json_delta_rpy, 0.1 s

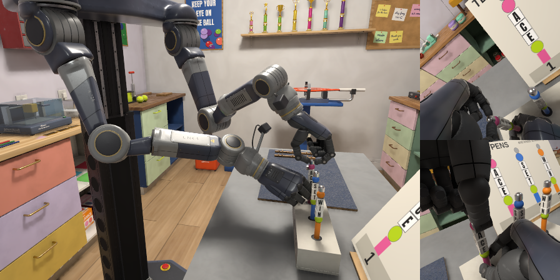R 597 154 77, 38 65 -66, 91 -40 14, 0, tips 15 35 124, 16 57 126, 7 44 64, -10 42 57, -22 42 52. L 595 161 158, 1 0 -100, -89 -45 -1, 3, tips 17 -34 107, 19 -57 109, 6 -45 79, -10 -41 70, -22 -39 63. Base. Camera 826 -493 412, -64 72 -28, 75 66 -2

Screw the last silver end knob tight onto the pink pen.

{"left": {"grip": 0.00, "thumb": {"thumb_x": -1.6, "thumb_y": 0.0, "thumb_z": 0.1}, "index": {"index_x": 1.6, "index_y": 0.1, "index_z": 0.2}}}
